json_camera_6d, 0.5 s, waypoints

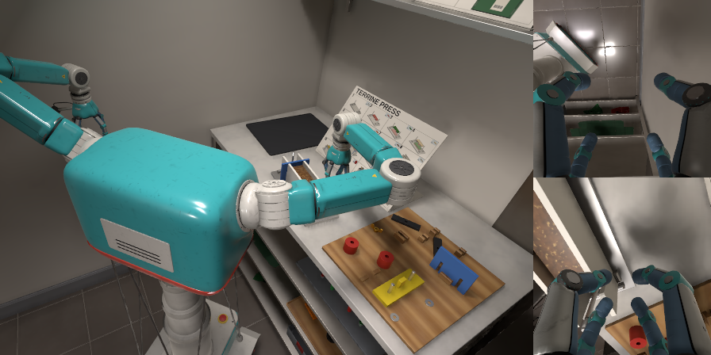R 242 -5 1148, -6 78 62, 69 48 -54, 34, tips 0 -24 123, 24 0 123, 0 24 123, -24 0 123. L -641 -165 1177, -7 78 62, -95 -23 19, 89, tips 0 51 123, 51 0 123, 0 -51 123, -51 0 123. Base. Camera 831, 6 -78 -62
{"right": {"position": [0.242, -0.005, 1.148], "rotation": [0.718, -0.403, 0.567, 0.694, 0.480, -0.537], "gripper": 0.034, "thumb": [0.000, -0.024, 0.123], "index": [0.024, 0.000, 0.123], "middle": [0.000, 0.024, 0.123], "ring": [-0.024, 0.000, 0.123]}, "left": {"position": [-0.641, -0.165, 1.177], "rotation": [-0.297, 0.577, -0.761, -0.953, -0.234, 0.194], "gripper": 0.089, "thumb": [0.000, 0.051, 0.123], "index": [0.051, 0.000, 0.123], "middle": [0.000, -0.051, 0.123], "ring": [-0.051, 0.000, 0.123]}, "base": [0.000, 0.000, 0.000]}

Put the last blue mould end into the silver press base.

{"right": {"position": [0.381, 0.089, 1.040], "rotation": [0.949, -0.148, 0.278, 0.310, 0.606, -0.732], "gripper": 0.034, "thumb": [0.000, -0.024, 0.123], "index": [0.024, 0.000, 0.123], "middle": [0.000, 0.024, 0.123], "ring": [-0.024, 0.000, 0.123]}, "left": {"position": [-0.641, -0.165, 1.177], "rotation": [-0.297, 0.577, -0.761, -0.953, -0.235, 0.193], "gripper": 0.090, "thumb": [0.000, 0.052, 0.123], "index": [0.052, 0.000, 0.123], "middle": [0.000, -0.052, 0.123], "ring": [-0.052, 0.000, 0.123]}, "base": [0.000, 0.000, 0.000]}
